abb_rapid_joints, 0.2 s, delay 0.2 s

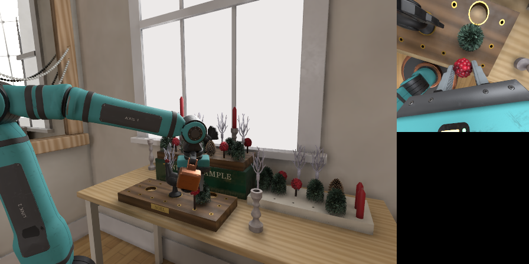R joints 36 -17 123 10 72 103, 422 -218 128, 14 11 -98, 61 -79 0, 41. Camera -162 -694 445, 78 60 -15, 61 -79 -2
MoveAbsJ [36.2,-17.2,122.7,10.3,71.9,103.0], vmax, fine, tool0;
g_MoveTo 40.7;

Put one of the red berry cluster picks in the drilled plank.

MoveAbsJ [36.2,-17.0,123.7,10.4,70.6,102.8], vmax, fine, tool0;
g_MoveTo 35.8;
